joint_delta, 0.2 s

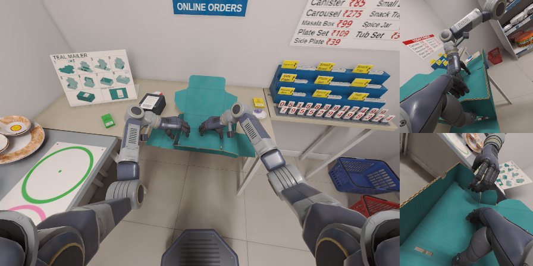R joints 14 48 -39 57 58 -72 -64, 596 -61 866, 12 -1 -99, 23 97 2, 90, tips 14 -7 124, 20 98 125, 4 98 125, -13 99 122, -28 99 105. L joints 8 39 -1 62 57 -93 -80, 557 92 906, 8 -32 -94, -15 93 -33, 46, tips 14 -16 124, 21 -76 125, 4 -77 125, -12 -77 122, -27 -78 109. Torso joints 613. Base. Head 0 50. Camera 106 1 1470, 64 0 -77, 0 -100 0

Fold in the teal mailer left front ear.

R496494497477498511486496t501504501i500499501m500500500r500500500l500500500 L472524478489492464538497t499496500i500500501r500500500l500500500 T499 B500500500
